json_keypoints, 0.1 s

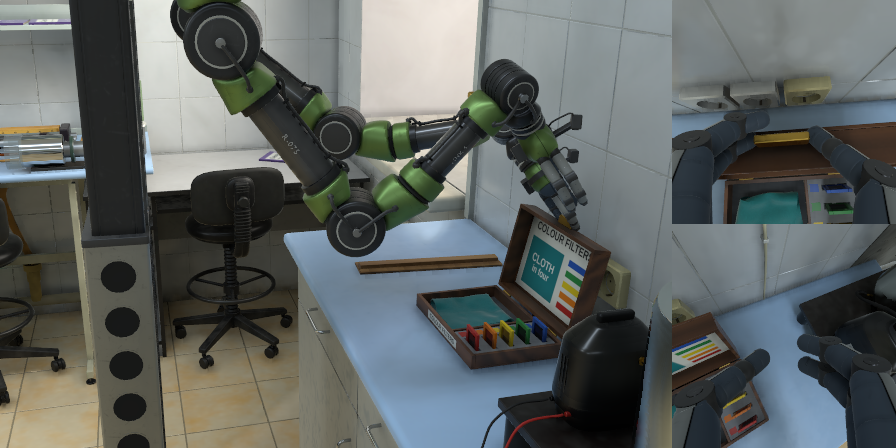R 671 -326 350, 46 -39 -80, -34 -91 24, 25, tips 0 -22 145, 12 20 147, -12 20 147. L 786 -122 239, 60 3 -80, -10 -99 -11, 39, tips 0 29 145, 12 -21 145, -12 -31 147. Base. Camera -21 -1499 759, 21 92 -33, 98 -22 1
{"right": {"points": [615.7, -279.6, 446.1, 678.2, -305.6, 344.5, 663.0, -346.1, 355.3], "thumb": [0.0, -21.6, 145.4], "index": [11.5, 20.4, 146.5], "middle": [-11.5, 19.8, 146.7]}, "left": {"points": [714.3, -125.8, 335.5, 783.3, -151.3, 236.2, 789.0, -93.3, 242.6], "thumb": [0.0, 29.4, 145.0], "index": [11.5, -21.2, 144.6], "middle": [-11.5, -31.4, 146.6]}, "base": [0.0, 0.0, 0.000]}

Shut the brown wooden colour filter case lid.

{"right": {"points": [615.1, -278.8, 446.3, 677.7, -305.1, 344.8, 662.5, -345.4, 355.6], "index": [11.5, 20.6, 146.6], "middle": [-11.5, 20.6, 146.9]}, "left": {"points": [683.9, -125.6, 339.8, 757.3, -143.5, 244.1, 761.4, -101.0, 248.9], "thumb": [0.0, 17.0, 142.0], "index": [11.5, -19.4, 144.1], "middle": [-11.5, -18.1, 143.5]}, "base": [-0.1, 0.0, 0.000]}
